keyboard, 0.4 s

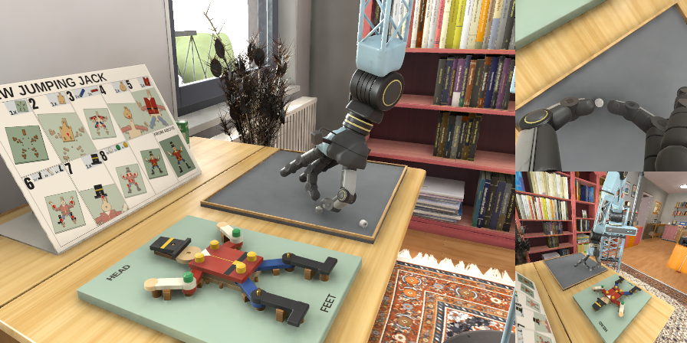R 133 389 837, -41 91 -7, -41 -11 90, 19, tips 0 -22 158, 30 123 158, 0 20 160, -30 122 159. Base. Camera 421, 0 35 94, 100 1 0

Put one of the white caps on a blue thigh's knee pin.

> r1 i4 e3 l11 x1 index 0 1 -1
